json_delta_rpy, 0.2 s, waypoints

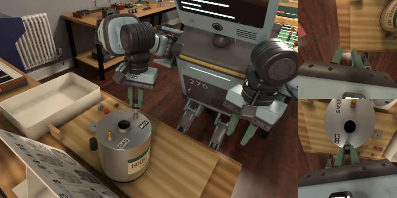R 514 -119 1058, 0 0 -100, 34 -94 0, 18. L 476 184 1076, 0 0 -100, -27 -96 -1, 30. Base. Camera 889 169 1432, -67 -43 -61, -57 82 5

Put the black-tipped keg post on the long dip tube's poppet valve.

{"right": {"position": {"x": 1.2, "y": 0.8, "z": -15.6}, "rotation": {"roll": -0.5, "pitch": 0.1, "yaw": 22.6}, "grip": 0.00}, "left": {"position": {"x": 0.5, "y": 0.1, "z": -0.2}}, "base": {"forward": -0.2, "left": -0.1, "turn_left": 0.0}}
